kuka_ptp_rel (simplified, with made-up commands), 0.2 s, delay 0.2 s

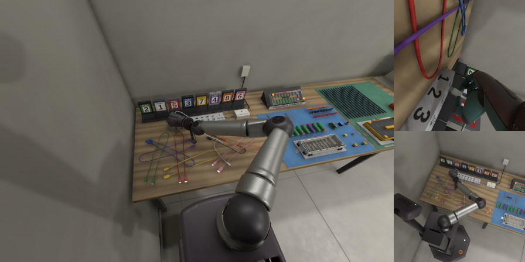R joints 43 91 66 99 -17 -18 -145, 677 144 61, 92 -1 -40, 2 100 1, 2, tips 19 34 106, 18 58 107, 6 45 62, -10 43 56, -22 42 51. Torso joints 684. Base. Camera 15 138 762, 60 -12 -79, -19 -98 0

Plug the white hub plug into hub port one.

PTP_REL {A1 0.15, A2 0.01, A3 0.00, A4 0.07, A5 -0.09, A6 0.06, A7 0.02}
GRIP(0.0)
